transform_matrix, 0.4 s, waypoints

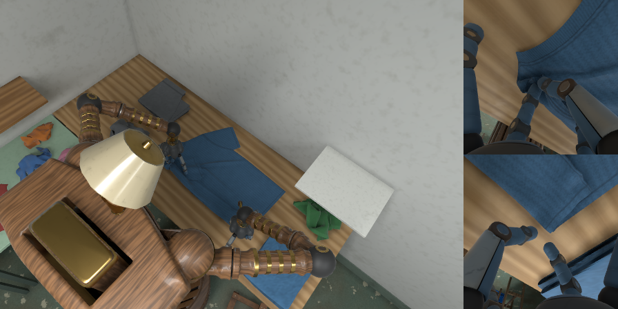R 414 -246 862, 0 0 -100, 0 -100 0, 22, tips 0 -21 179, 146 0 157, 0 21 179, -146 0 158. L 491 339 840, -18 0 -98, 98 0 -18, 0, tips 0 6 180, 116 0 177, 0 -11 184, -116 0 177. Base. Camera -34 -431 2520, 41 27 -87, 63 -77 6
right matrix: 1.000 -0.002 -0.001 0.414 -0.002 -1.000 -0.002 -0.246 -0.001 0.002 -1.000 0.862; gripper: 0.022; thumb: 0.000 -0.021 0.179; index: 0.146 0.000 0.157; middle: 0.000 0.021 0.179; ring: -0.146 0.000 0.158
left matrix: 0.005 0.983 -0.185 0.491 1.000 -0.004 0.005 0.339 0.004 -0.185 -0.983 0.840; gripper: 0.000; thumb: 0.000 0.006 0.180; index: 0.116 0.000 0.177; middle: 0.000 -0.011 0.184; ring: -0.116 0.000 0.177
base: 0.000 0.000 0.000

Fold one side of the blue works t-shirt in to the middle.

right matrix: 1.000 -0.002 0.002 0.415 -0.002 -1.000 -0.001 -0.246 0.002 0.001 -1.000 0.862
left matrix: 0.004 0.998 -0.056 0.481 1.000 -0.004 0.002 0.339 0.002 -0.056 -0.998 0.830; thumb: 0.000 -0.027 0.155; middle: 0.000 0.043 0.140; ring: -0.115 0.000 0.177
